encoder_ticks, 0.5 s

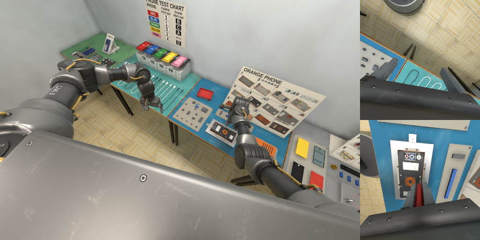R joints 34 -5 -7 54 16 -88 85, 609 -195 98, 0 0 -100, 100 -3 0, 16. L joints 71 37 -96 80 -70 -12 132, 533 314 169, 0 0 -100, 0 100 0, 110. Torso joints 945. Base. Camera 116 18 841, 50 13 -86, 26 -97 0
2432,1986,1972,2657,2227,1051,3010,16,2855,2467,953,2961,1253,1912,3551,110,945,0,0,2048

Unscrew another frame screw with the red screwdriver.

2472,1936,1996,2578,2535,1109,3423,0,2855,2467,953,2960,1253,1913,3551,110,945,0,0,2048
